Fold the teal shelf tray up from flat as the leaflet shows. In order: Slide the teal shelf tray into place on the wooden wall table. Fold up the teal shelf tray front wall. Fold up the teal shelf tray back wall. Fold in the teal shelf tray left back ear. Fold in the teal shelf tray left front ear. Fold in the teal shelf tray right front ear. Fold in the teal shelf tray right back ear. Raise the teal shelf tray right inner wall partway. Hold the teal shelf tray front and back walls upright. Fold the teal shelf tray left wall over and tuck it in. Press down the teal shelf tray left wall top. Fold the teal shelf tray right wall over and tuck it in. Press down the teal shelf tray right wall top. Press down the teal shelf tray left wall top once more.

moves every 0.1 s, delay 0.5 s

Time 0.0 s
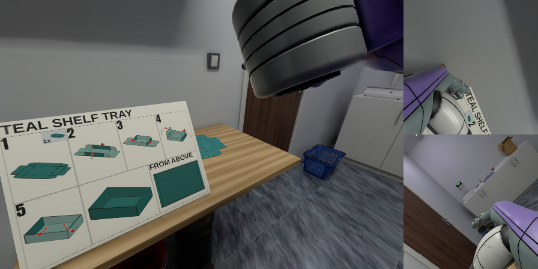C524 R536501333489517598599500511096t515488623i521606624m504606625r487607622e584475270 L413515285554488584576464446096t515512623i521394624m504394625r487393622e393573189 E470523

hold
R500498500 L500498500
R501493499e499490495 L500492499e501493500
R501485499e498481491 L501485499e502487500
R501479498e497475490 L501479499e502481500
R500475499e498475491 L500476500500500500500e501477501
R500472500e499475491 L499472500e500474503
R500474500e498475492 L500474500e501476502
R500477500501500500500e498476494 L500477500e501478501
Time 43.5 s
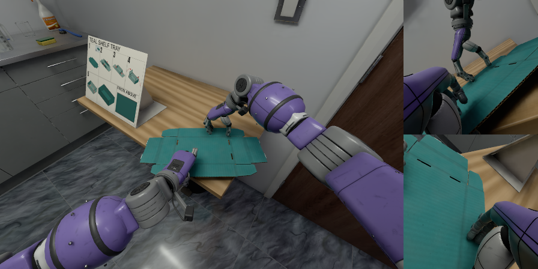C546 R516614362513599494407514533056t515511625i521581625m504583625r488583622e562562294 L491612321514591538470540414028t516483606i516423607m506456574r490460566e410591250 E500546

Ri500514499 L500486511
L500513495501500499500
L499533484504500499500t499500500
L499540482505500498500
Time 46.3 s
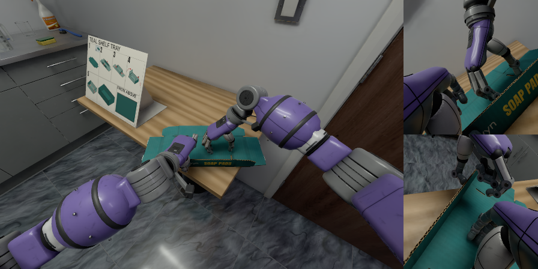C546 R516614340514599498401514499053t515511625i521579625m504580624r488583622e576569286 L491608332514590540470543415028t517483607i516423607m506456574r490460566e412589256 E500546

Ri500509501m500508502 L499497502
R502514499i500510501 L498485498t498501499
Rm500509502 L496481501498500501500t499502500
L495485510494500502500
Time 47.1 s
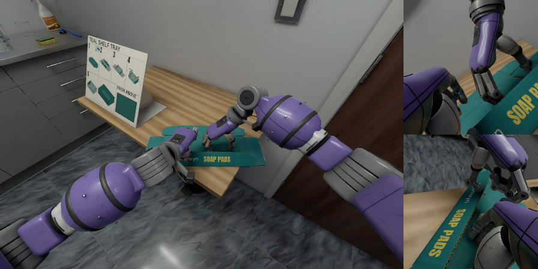C546 R516614340514599498401514499055t515511625i521581626m504581625r488583622e576568286 L491605337514590540470543415026t515481606i516423607m506456574r490460566e412587260 E500546

L494512545483500506500
Ri500511500m499509502 L496516541482500506500
Ri500512500 L497519534484500506500
L498522526486500505500
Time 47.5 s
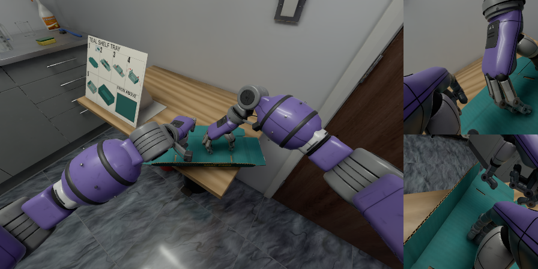C546 R517614340514599498401514499055t515511625i521581626m504582625r488583622e576568286 L488604347508597524468525409028t515482606i516423607m506456574r490460566e417579273 E500546

L499522516490500504500
Ri500512499m499509501 L500521508494500502500
L500516503498500501500
hold
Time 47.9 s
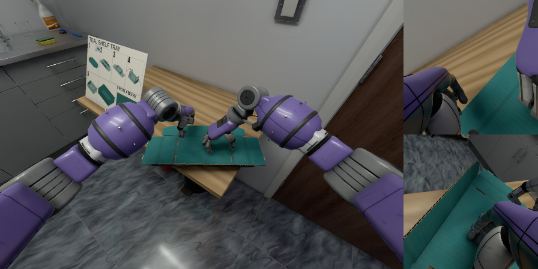C546 R517614340514599498401514499055t515511625i521581626m504582625r488583622e576568286 L486610364500600498467498406028t516482606i516423607m506456574r490460566e430569287 E500546

Ri501512500m499509502 L499503501
hold
hold
hold
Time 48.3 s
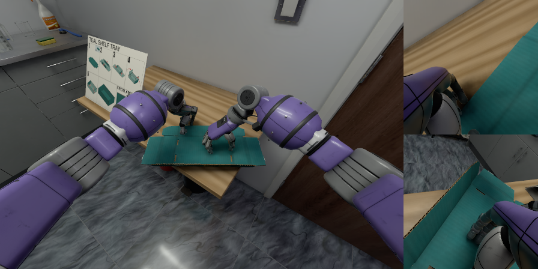C546 R517614340514599498401514499056t515511625i521582625m504582625r488583622e576569286 L485618368495599485467484407028t516482606i516423607m506456574r490460566e439567291 E500546

Ri501513500
L499502501
hold
Rm499509503
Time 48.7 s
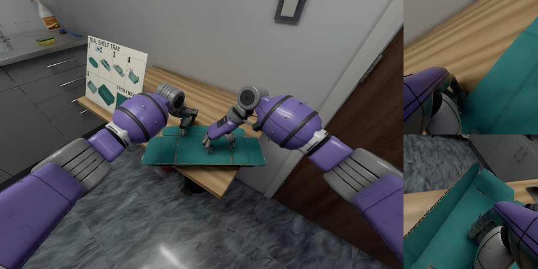C546 R517614340514599498401514499056t515511625i521582625m504583625r488583622e576569286 L485619368495599485467485407028t516482606i516423607m506456574r490460566e439567290 E500546

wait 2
L500502498
L501502494500501500500
L501501493
L501500493500501500500i500501500
L500495495501501500500
L500490496502501499500
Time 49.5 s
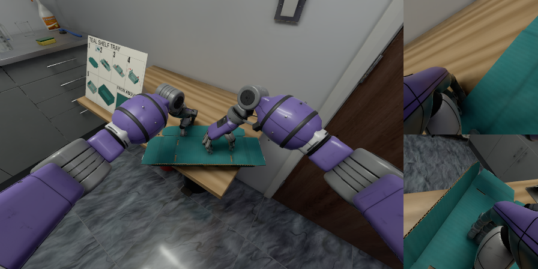C546 R517614340514599498401514499056t515511625i521582625m504582625r488583622e576568286 L485619368495599485467485407028t516482606i516423607m506456574r490460566e438568290 E500546

L500486493502500499500i500504499
L500484489501500499500i501505499
L500484485
L500486481i501507498
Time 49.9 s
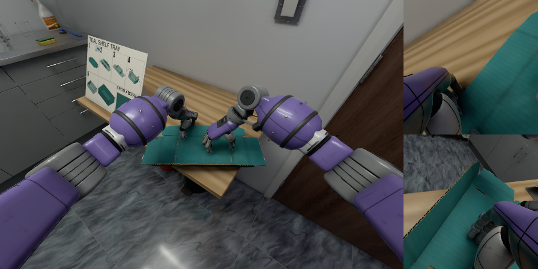C546 R517614340514599498401514499056t515511625i521582625m504582625r488583622e576568285 L485618365495599487466486407029t516482606i516421608m506456575r490460566e436569288 E500546

Rm498510503 L500492478i501508497
L500497477i501509497e485504492
L501501479e486504492
Ri500512500 L500504482i501509498
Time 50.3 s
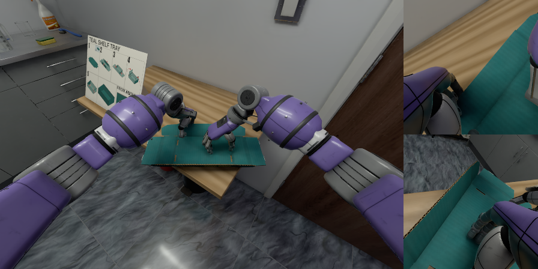C546 R517614340514599498401514499056t515511625i521582625m504582625r488583622e576568285 L485612361495599489466488407030t516482606i515419609m506456574r490460566e431570287 E500546

L500507485
L500508489i501509498
L500506493i501507498
L500502498
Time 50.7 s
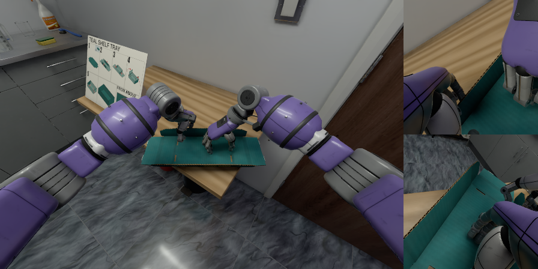C546 R517614340514599498401514499056t515511625i521583625m504582625r488583622e576568285 L485610352496599489466488407029t516482606i516421608m506456574r490460566e425571284 E500546

L499492503i501505499
L498481507t500502501i500502500
L496478511501502499500
Rm499510502 L494482514504504497500t500501500i499496501
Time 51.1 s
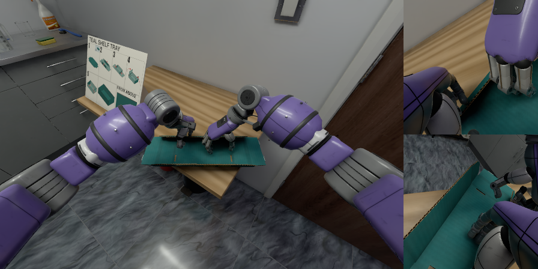C546 R517614340514599498401514499056t515511625i521583626m504582625r488583622e576568286 L485611347496599489466489407027t516482606i516425607m506456574r490460566e423573281 E500546

Ri500511500 L491488516506507495500t499504504i498492506
L490493518508509494500t500501501i499494502
L490497518508510493500t499506508i499492508
L489498518508510493500t500503504i500495504
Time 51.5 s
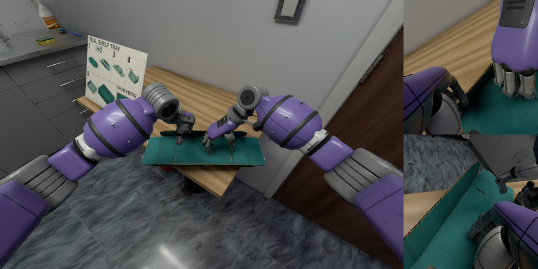C546 R517613340514599498401514499056t515511625i521583626m504583625r488583622e576568286 L485605349496599490464489407027t516484607i517428606m506456574r490460566e423570283 E500546

L489497518509510493500t500507509i500493510
Ri501510499 L489497518509510493500t500502504i500498503
L489497518509510493500t500504507i500494509
L489498518508509494500t500501503i500498502
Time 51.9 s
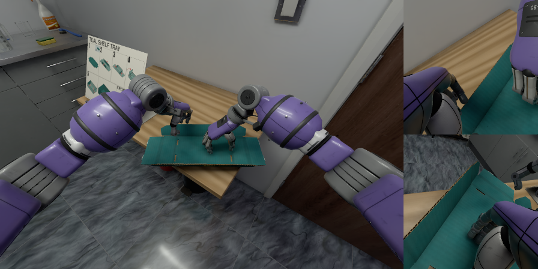C546 R517613340514599498401514499056t515511625i521583626m504583626r488583622e576568286 L481601356503600500453501412034t515487611i515420611m506456574r490460566e418569282 E500546

Rm499510502 L489497518509509493500t500506505i500494504
L490497518509510493500t500503503i500499502
L489498518509510493500t500507502i500494502
L489498519509510493500t501501501i500500501
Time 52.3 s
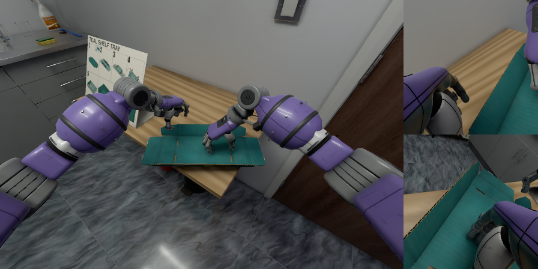C546 R517614340514599498401514499056t515511625i521583625m504582625r488583622e576568286 L477599363514598511441517421043t515493619i515413621m506456574r490460566e415569280 E500546

L489498518509509494500t500506500i500495500
L490498517508509494500t499507500i500494500
Rm499511502 L494499512505506496500t499507500
Ri500509500
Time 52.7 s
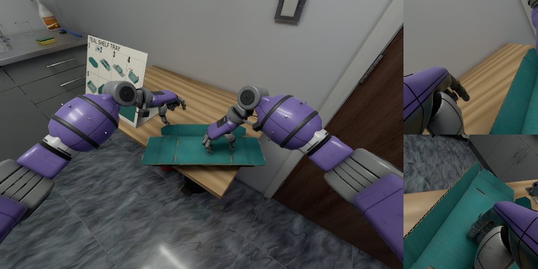C546 R517614340514599498401514499056t515511625i521583625m504582625r488583622e576568286 L473597371526594521434533433051t515498624i515407625m506456574r490460566e415569279 E500546

hold
hold
L501513501
L503523501
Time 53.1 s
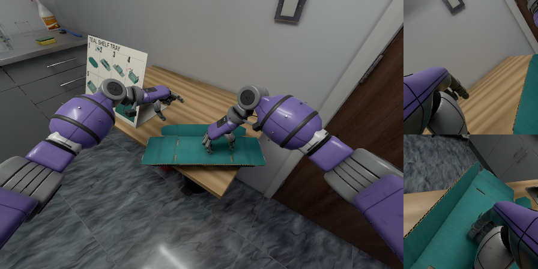C546 R517614340514599498401514499056t515511625i521583625m504582625r488583622e576568285 L470595377536589527430545445063t515506624i515400625m506456574r490460566e419569282 E500546

L504529499
L504525496
L505514488e491508488
Ri500508500 L507500479
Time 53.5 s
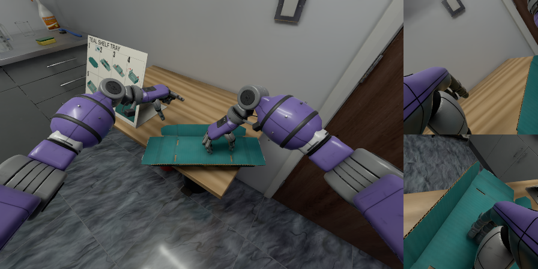C546 R517614340514599498401514499056t515511625i521583625m504582625r488583622e576568286 L470597377536589528429546446064t515507625i515400625m506456574r490460566e419570282 E500546

L508494474
L510496473t502500500
L514499476
L517501480
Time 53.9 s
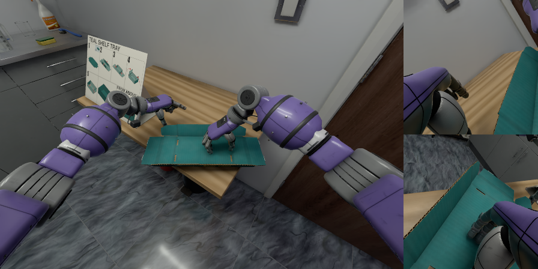C546 R517614340514599498401514499056t515511625i521583625m504582625r488583622e576568285 L472606374536589528429545446064t514507624i515400625m506456574r490460566e420574279 E500546

L522502486t502500500
L525501494t502500500
Ri500508501 L527501504
L525500513500500500500t503499500
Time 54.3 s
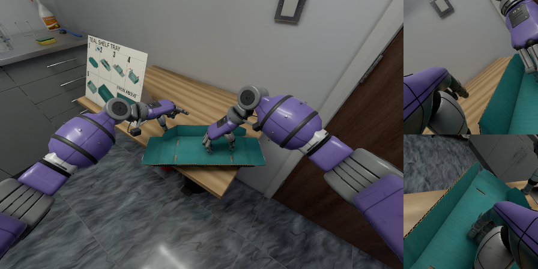C546 R517614340514599498401514499056t515511625i521583625m504582625r488583622e576569286 L477603363536589528429545446063t514506625i515400625m506456574r490460566e412577272 E500546

L519502517
Rm499511502 L513504516
Ri500507500 L509505516
L507504515
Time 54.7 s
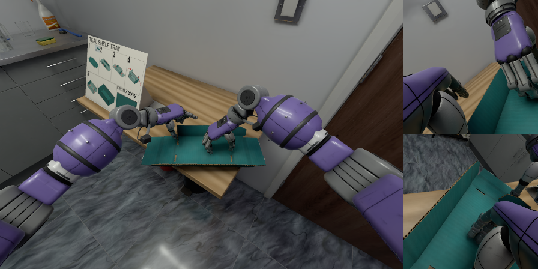C546 R517614340514599498401514499056t515511625i521583625m504582625r488583622e576569286 L487604360536589528429545446065t514508624i515400625m506456574r490460566e415578272 E500546

L504500510t500498500
L500494504t499498500
L494479497500499500500
L490467490500498500500t498499501
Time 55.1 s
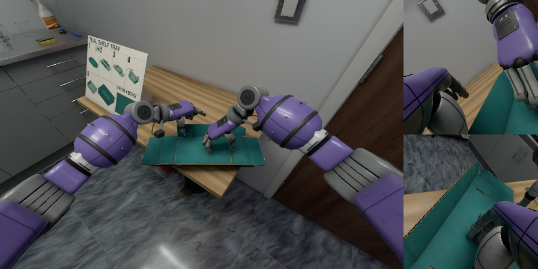C546 R517614340514599498401514499056t515511625i521583626m504583625r488583622e576568286 L493604366536589527429545446064t517507624i515400625m506456574r490460566e422578277 E500546

Ri500507499 L484474481500494500500t498500501
Rm499510502 L480488473500489500500
L476499467499485500500
L475502465499483499500t500501500
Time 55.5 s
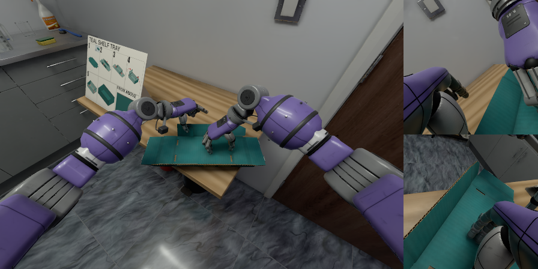C546 R517614340514599498401514499056t515511625i521583626m504583625r488583622e576568286 L493600367536589528430545445063t517506624i515400625m506456574r490460566e422576279 E500546

L475504465500483499500
L474505464500483500500
Rm500511503 L473506464499483500500
Ri499507501 L474506465499482500500
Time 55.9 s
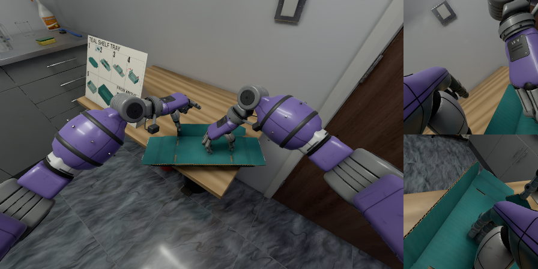C546 R517614340514599498401514499056t515511625i521582625m504582625r488583622e576569286 L485593356531589533438545436063t515506625i515400625m506456574r490460566e410577269 E500546

L476507466499483501500
L478508470499485501500
L484514480499489501500
Rm500511502 L491519489499492500500
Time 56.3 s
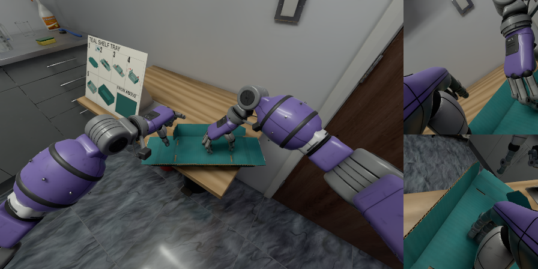C546 R516614340514599498401514499056t515511625i521582625m504582625r488583622e576569286 L474594341523589540456546423064t515507625i515400625m506456574r490460566e403584252 E500546

L497515496
hold
hold
hold
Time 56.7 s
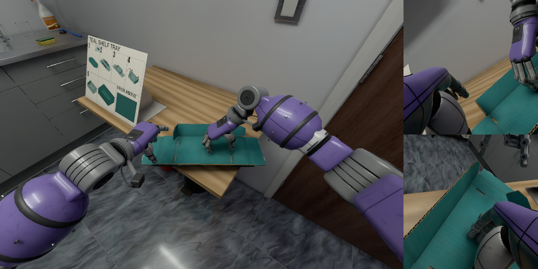C546 R517614340514599498401514499056t515511625i521582626m504582625r488583622e576569286 L465597329514589544473546415064t515507624i515400625m506456574r490460566e401589236 E500546

L502513503
L504521506
Ri499507500 L506515515
L507501525
L509496529
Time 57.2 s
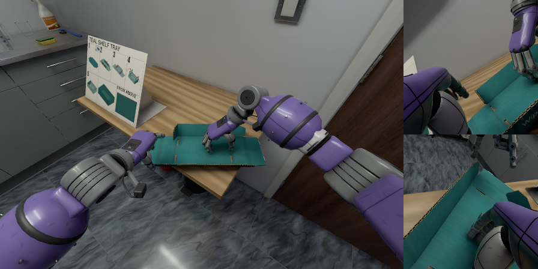C546 R517614340514599498401514499056t515511625i521582626m504582625r488583622e576569286 L464600327512589544477546414064t515507625i515400625m506456574r490460566e403590233 E500546

L511497528t500499500
L514501526t501498500
Ri500507499 L517503523
L522503516t501498500
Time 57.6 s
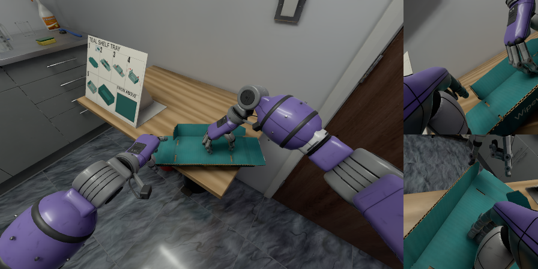C546 R517614340514599498401514499056t515511625i521582626m504583625r488583622e576569286 L466605331512589544477545414064t515507624i515400625m506456574r490460566e407593236 E500546

L526502509t501498501
Ri499507500 L525500498e518507506
Rm500512503 L523499490t502498501e515506500
L518500486
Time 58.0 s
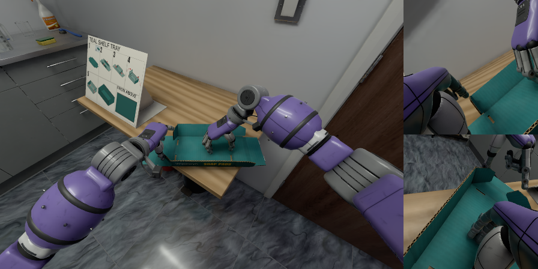C546 R517614340514599498401514499056t515511625i521582626m504582625r488583622e576569286 L471604342512589543476545414065t514508624i515400625m506456574r490460566e414594246 E500546

L513502486
Ri499506501 L509504486
L508503488
L504501493
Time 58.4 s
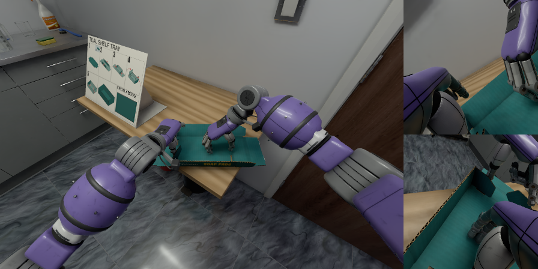C546 R516614340514599498401514499056t515511625i521583625m504582625r488583622e576568285 L482604343512589543476545414064t514507624i515400625m506456574r490460566e422597249 E500546

L500494500t501502499
L496480506
L494467508498499500500i500501500
L495473505494498498500t499500500
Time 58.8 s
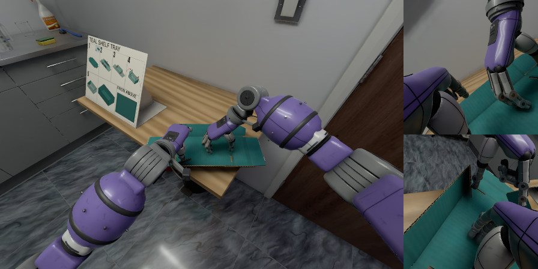C546 R516614340514599498401514499056t515511625i521583625m504582625r488583622e576569286 L487605337512589544476546414062t515505625i515400625m506456574r490460566e425600246 E500546

Ri499505500 L498488500489497497500t499498500i500502500
L500501496486496496500t499494501i500504501
L501506494484496495500t500488501i500510502m500500497r500500498
L501508493483495495500t500498500i500502500m500500499r499500500
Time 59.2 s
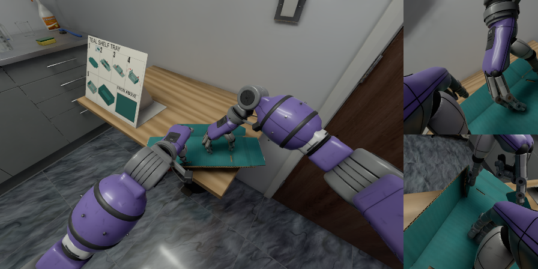C546 R517614340514599498401514499056t515511625i521583626m504582625r488583622e576569286 L487599337512589544477545414063t516506624i515400625m506456574r490460566e425598250 E500546

L501508493483495495500t500492501i500508501m500500499r500500499e508498510
L501509493484495495500t500504499i500495498m500500502r500500501
L501509493484495495500t500499500i500499500m500500501
Rm500513502 L502509493484496495500t501489500i501510501m500500499r500500499
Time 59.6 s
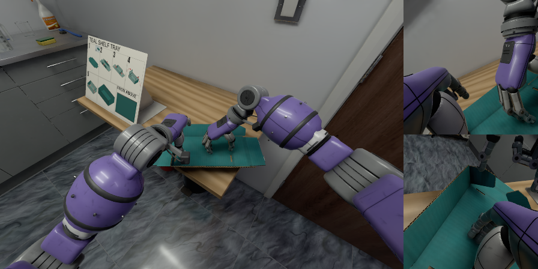C546 R517614340514599498401514499056t515511625i521583625m504582625r488583622e576569286 L487595335515594530483532407057t515502625i515403626m506456574r490460566e428597256 E500546

L501509494483496495500t500500499i500502499m500500501r500500501
L501509494483495495500t500495500i500505500m500500499r500500499
L501508494485495496500t499507499i499492498m500500501r500500501
L501505496491497497500i500496499
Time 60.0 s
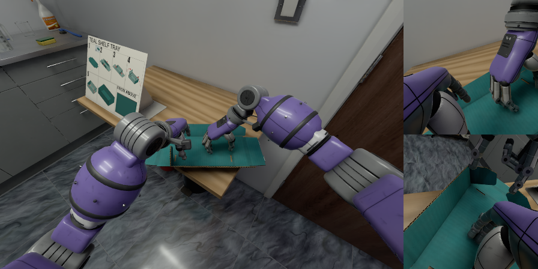C546 R516614340514599498401514499056t515511625i521583625m504582625r488583622e576569286 L487598331521597508492510401051t515498625i515407626m506457574r490460565e432597259 E500546

L500503499496499499500i500497499
Ri499504500 Lt500502500
hold
L500503502
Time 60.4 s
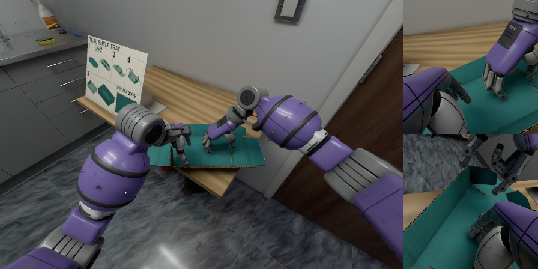C546 R517614340514599498401514499056t515511625i521583625m504582625r488583622e576569286 L488601326529595487498487401044t515493625i515412626m506456573r490460565e437597261 E500546

L500513502
L499523502
L499522507
L500515513
